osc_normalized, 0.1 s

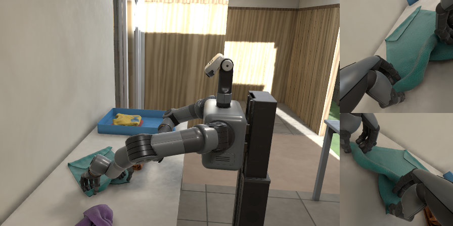R 512 -62 818, 6 -2 -100, 92 -38 6, 26, tips 17 27 122, 26 70 124, 6 69 124, -15 70 121. L 635 70 817, 4 -3 -100, -74 67 -5, 28, tips 17 -25 123, 26 -69 125, 6 -69 124, -15 -70 121. Base. Camera 153 1264 1605, 10 -95 -30, -99 -11 3

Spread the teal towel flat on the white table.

[0.000, 0.000, 0.000, 0.000, 0.000, 0.000, 0.59, 0.003, 0.040, -0.012, 0.000, -0.015, -0.005, 0.000, 0.000, 0.000, 0.000, -0.011, 0.000, 0.000, 0.000, 0.000, 0.000, 0.000, 0.000, 0.44, 0.000, -0.008, -0.002, 0.000, 0.000, 0.000, 0.000, 0.007, -0.002, 0.000, 0.009, 0.000, 0.000, 0.000, 0.000]
